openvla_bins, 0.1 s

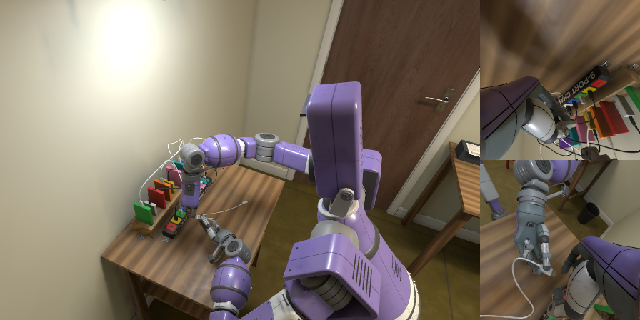R -165 172 1113, -4 49 87, -11 86 -49, 16, tips 17 25 107, 17 69 108, 7 44 74, -10 40 66. L -140 223 1125, -61 -70 37, 3 -49 -87, 3, tips 14 -36 125, 25 -53 126, 6 -54 126, -10 -43 56. Base. Camera 1049, 8 -74 -66

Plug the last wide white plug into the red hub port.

128 128 128 128 128 128 43 128 128 128 128 128 128 128 128 128 128 128 128 128 128 128 128 128 128 0 128 128 128 128 128 128 128 128 128 128 128 128 128 128 128
